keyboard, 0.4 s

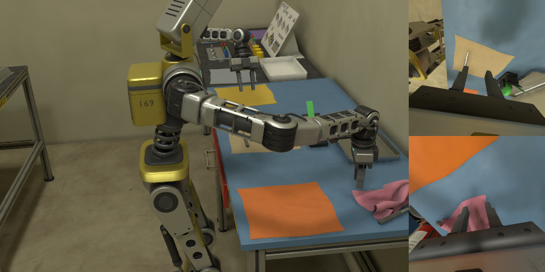R 424 777 1219, 0 100 0, 16 0 99, 37. L 132 668 1777, 7 91 -42, 99 0 16, 38. Base. Camera 1713, -3 44 90, 100 6 0

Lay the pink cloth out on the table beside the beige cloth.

R> f34 e2
